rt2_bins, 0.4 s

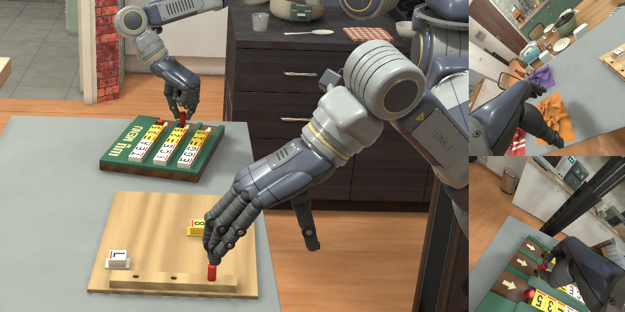R 447 -320 67, -2 1 -100, -95 32 2, 2, tips 15 34 124, 17 58 126, 6 45 63, -10 43 56, -22 42 51. L 428 548 249, 0 0 -100, -100 0 0, 96, tips 15 12 123, 21 -106 124, 4 -106 125, -13 -107 122, -28 -104 102. Base. Camera 596 1319 716, -15 -90 -41, -99 14 5

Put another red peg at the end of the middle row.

0 129 130 120 125 128 128 255 128 128 128 128 128 128 128 128 128 128 128 128 128 128 128 128 128 128 128 128 128 0 128 128 128 128 128 128 128 128 128 128 128 128 128 128 128 128 128 128
